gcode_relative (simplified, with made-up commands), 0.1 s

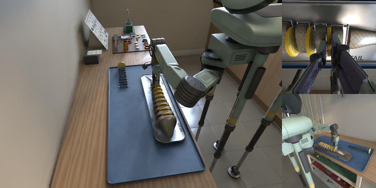R 511 -98 73, 0 0 -100, 0 -100 0, 7. Base. Camera 708 758 700, -9 -77 -63, -99 14 -2

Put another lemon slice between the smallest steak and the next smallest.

G91 G1 X0.0 Y0.0 Z0.0 A0.0 B0.0 C0.0 S12.8
